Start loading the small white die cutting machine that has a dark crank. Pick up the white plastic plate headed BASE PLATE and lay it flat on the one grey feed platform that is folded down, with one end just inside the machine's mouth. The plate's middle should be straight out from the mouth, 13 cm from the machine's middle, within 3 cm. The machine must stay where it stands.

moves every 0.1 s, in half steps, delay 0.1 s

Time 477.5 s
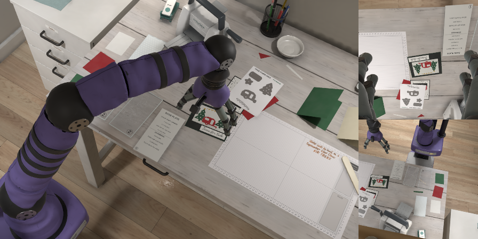C559 R533740400500600500415500552126t518426647i518574647m482574647r482426647e458680364

hold
R495504507t500506500i500494500m500494500r500506500
R486512517t500512500i500489500m500489500r500511500
R476524531t500511500i500489500m500489500r500511500
R469536540t500509499i500490499m500490499r500511499
R462550548500498500500t500506500i500489500m500489500r500511500
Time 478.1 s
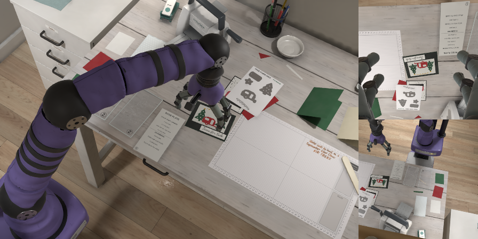C559 R529744405500600500415500552108t518438647i518562647m482562647r482438647e456680365

R458564552t500505500i500489500m500489500r500511500
R459574554500498500500t500506500i500488500m500488500r500512500
R461578553t500507500i500489500m500489500r500511500
R463580550500498500500t500508500i500489500m500489500r500511500
R464584547t500508500i500495500m500495500r500505500
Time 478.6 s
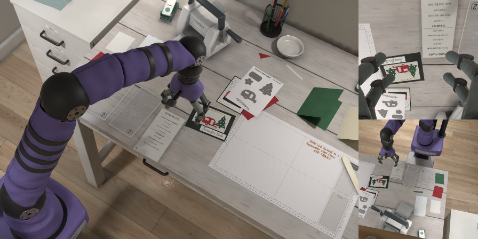C559 R518763419500600500414500551082t518448647i518546647m482546647r482455647e454680370

R469580540502498499500t500508500i500495500m500495500r500505500
R476572531t500509500i500496500m500496500r500504500
R480562522t500498500i500497500m500497500r500503500
R486552517t500507499i500484498m500484498r500515498
R491536512t500503500i500499500m500499500r500501500
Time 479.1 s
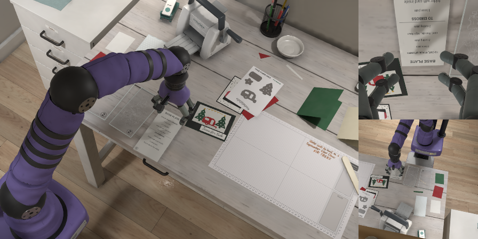C559 R511784429500600500413500550066t518456647i518539647m482539647r482462647e457683376

R494524506t500509500i500491499m500491499r500509499
R497512504500498500500t500501501i500507501m500507501r500494501
Ri500505500m500505500
hold
Rr500497500
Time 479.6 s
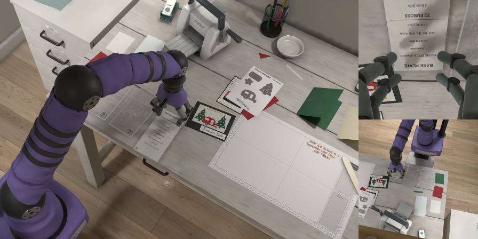C559 R510789430500600500413500549058t518462647i518536647m482536647r482464647e458685378

Rt500500499
R502500504
R507500512
R512500523
R517500532
R522502536
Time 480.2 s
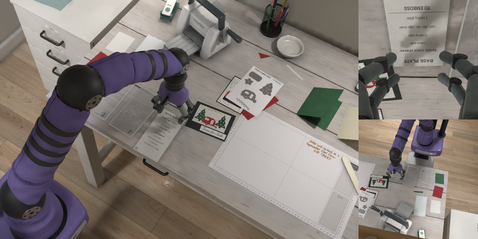C559 R511789433500600500413500549060t518462646i518538646m482538646r482462647e460687380

R522508536
R515514528
R508520514
R503520505
R501514502
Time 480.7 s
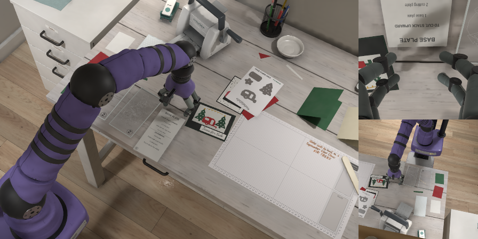C559 R516792441500600500413500549060t518462646i518538646m482538646r482462647e465693386

R500508500
hold
hold
R493500488
R487500475
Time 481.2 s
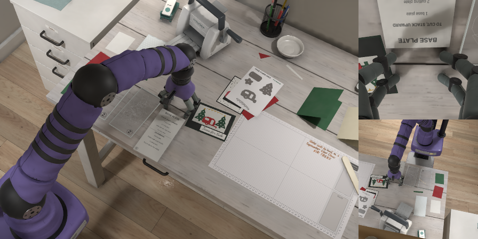C559 R516794441500600500413500549060t518462646i518538646m482538646r482462647e465693386

R479500461
R473500455
R474500457r500499500
R481500465
R487500475
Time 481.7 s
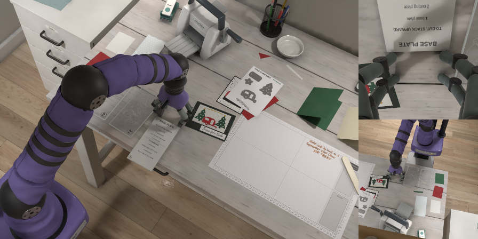C559 R510794431500600500413500549060t518462646i518538646m482538646r482462647e461687380

R491498484t500497500i500503500m500503500r500497500
R496488493t500492500i500509500m500508500r500491500
R498480496t500486500i500514500m500514500r500486500
R495480491t500483500i500517500m500517500r500483500
R488484477t500486500i500514500m500515500r500486500
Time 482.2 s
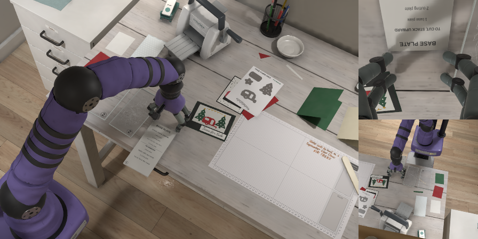C559 R508792427500600500413500549075t518454646i518545647m482545647r482454647e458684377

R473490455m500509500
R463494436
R455496422
R452498417
R453500414
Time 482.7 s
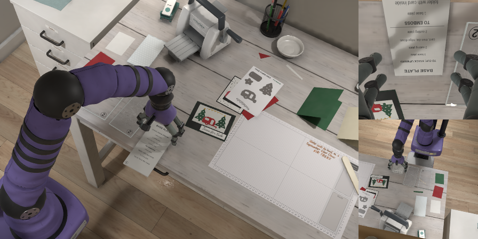C559 R500789413500600500413500549102t518441647i518559647m482559647r482441647e450678368

R455504417
R460506431
R469508447
R480512463
R487514475
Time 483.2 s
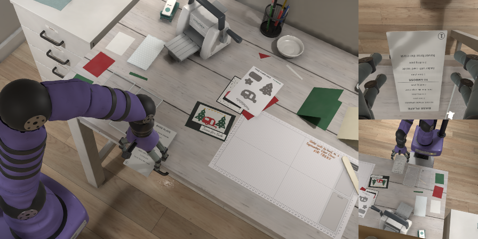C559 R489790393501600500413500549102t518441646i518559647m482559647r482441647e438672358

R492516486
R496516493
R499514498
R500510500
hold
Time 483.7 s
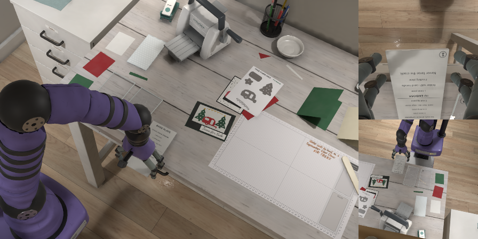C559 R487795389500600500413500549102t518441646i518559647m482559647r482441647e438672358

hold
hold
Rt500508500i500495500m500496500r500504500
hold
Ri500495500m500495500r500504500
Rt500501500i500495500m500495500r500504500
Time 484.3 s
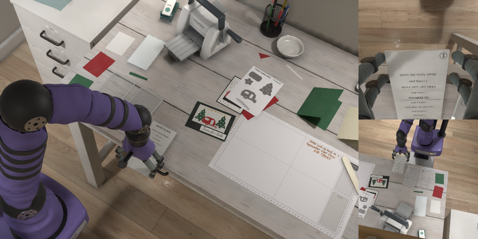C559 R487795389500600500413500549092t518447646i518555647m482556647r482444647e439672358

Ri500495500m500495500r500504500
Ri500495500m500495500r500504500
Rt500502500i500495500m500495500r500504500
Rt500503500i500499500m500495500r500504500
Rt500504500i500493500m500493500r500507500
Rt500515500i500476499m500477499r500523499
Rt500526497i500460493m500461493r500539494
Rt500530497i500456491m500456491r500545492
R501492502
